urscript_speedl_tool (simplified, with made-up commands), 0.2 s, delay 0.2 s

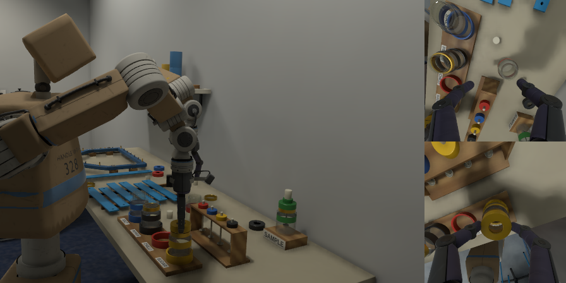R -68 411 1006, 0 100 0, 11 0 -99, 47, tips 0 -31 145, 0 33 146. L -67 365 1275, 0 100 0, 61 0 79, 78, tips 0 48 146, 0 -47 146. Base. Camera 527, 1 18 98, 100 -4 0

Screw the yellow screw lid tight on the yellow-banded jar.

right: speedl(in_tool([0.001, 0.002, -0.002, 0.00, -0.01, 2.15]), a=5)
right: rq_move(190)
right: set_thumb([0.000, -0.004, 0.005])
right: set_index([0.000, 0.000, 0.000])
left: speedl(in_tool([0.000, 0.000, 0.000, 0.00, 0.00, 0.00]), a=5)
left: rq_move(96)
left: set_thumb([0.000, 0.000, 0.000])
left: set_index([0.000, 0.000, 0.000])
set_base([0.000, 0.000, 0.00])
